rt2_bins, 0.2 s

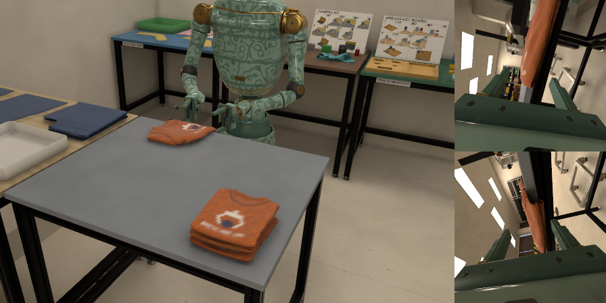R 587 -74 6, 96 27 0, 0 2 -100, 77. L 588 71 3, 97 -26 0, 0 0 -100, 77. Base. Camera 2030 778 686, -81 -36 -45, -42 91 3

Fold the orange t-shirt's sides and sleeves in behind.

0 127 127 128 128 127 126 76 127 128 128 147 124 128 84 128 128 128
